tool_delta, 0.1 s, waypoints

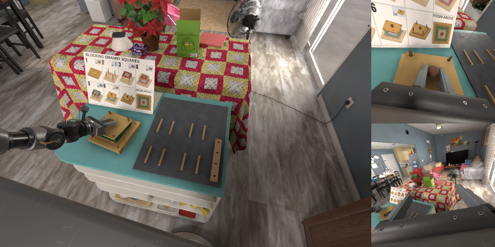R 520 183 210, -25 7 97, 96 -6 26, 110. L -378 690 554, 46 55 70, 85 -3 -53, 26. Base. Camera 1585, 0 79 62, 100 0 0

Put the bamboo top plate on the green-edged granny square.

R500500500 L497500502500499500474 B500500500
